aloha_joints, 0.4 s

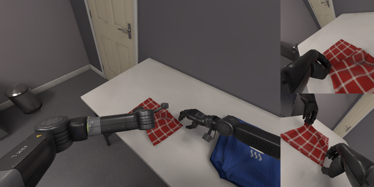R joints 28 65 -58 100 75 -15 -14, 452 -270 866, 22 20 -95, 78 56 30, 36, tips 15 22 124, 21 73 126, 4 73 125, -12 73 122, -28 75 109. L joints 58 10 -88 91 19 -88 115, 469 -50 890, 11 -22 -97, -90 -44 0, 0, tips 16 -44 122, 21 -57 125, 5 -56 124, -12 -54 122, -28 -55 109. Torso joints 391. Base. Head -3 45. Camera 73 -7 1486, 71 -4 -70, -5 -100 0
[1.021, 0.168, -1.544, 1.593, 0.339, -1.529, 1.999, 0.00, 0.016, -0.044, 0.122, 0.021, -0.057, 0.125, 0.005, -0.056, 0.124, -0.012, -0.054, 0.122, -0.028, -0.055, 0.109, 0.484, 1.132, -1.010, 1.738, 1.315, -0.262, -0.243, 0.38, 0.015, 0.022, 0.124, 0.021, 0.073, 0.126, 0.004, 0.073, 0.125, -0.012, 0.073, 0.122, -0.028, 0.075, 0.109, 0.391, 0.000, 0.000, 0.000, -0.051, 0.780]

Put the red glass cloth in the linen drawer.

[1.021, 0.168, -1.544, 1.594, 0.339, -1.529, 1.999, 0.00, 0.017, -0.052, 0.118, 0.020, -0.050, 0.122, 0.005, -0.055, 0.123, -0.012, -0.054, 0.122, -0.028, -0.056, 0.109, 0.496, 1.139, -1.007, 1.743, 1.315, -0.294, -0.231, 0.41, 0.015, 0.020, 0.124, 0.021, 0.074, 0.126, 0.004, 0.074, 0.125, -0.012, 0.075, 0.122, -0.027, 0.077, 0.109, 0.391, 0.000, 0.000, 0.000, -0.051, 0.781]
